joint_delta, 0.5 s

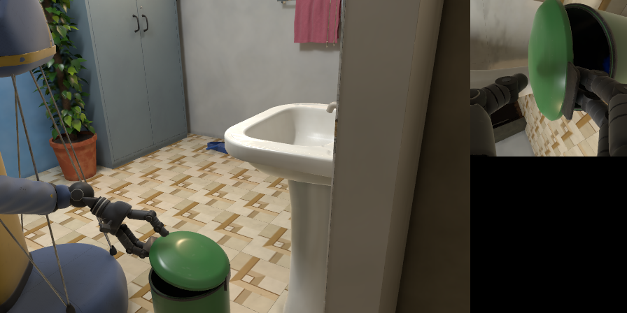R joints -3 35 -79 99 82 -38 -148, 427 -244 452, 78 -29 -56, -52 21 -83, 57, tips 0 -40 176, 15 39 178, -15 39 178. Torso joints 692. Camera 485 -1232 1084, 18 92 -36, 98 -21 -3

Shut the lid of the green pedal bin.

R404424619389432645530499t500500500i500500500m500499500
